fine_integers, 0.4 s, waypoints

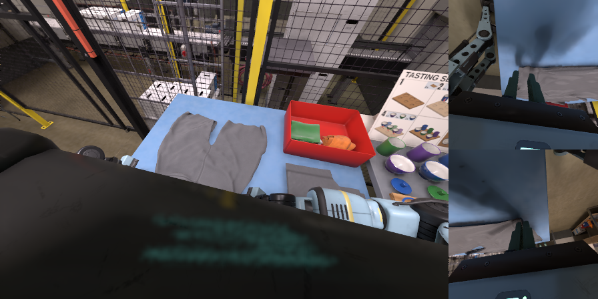R 270 21 28, 10 64 -76, -99 16 0, 3. L 269 393 37, 11 -58 -81, 99 5 10, 20. Base. Head 14 54. Camera 101 18 619, 56 14 -81, 25 -97 0
27016,2124,2841,-16442,19348,6079,310,26852,39311,3685,18112,18460,-4832,1978,0,0,0,2512,9510

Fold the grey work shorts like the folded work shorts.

27006,2119,2834,-16452,19357,6080,499,26849,40330,5341,20796,16689,-3284,2569,-2,12,0,2508,9509
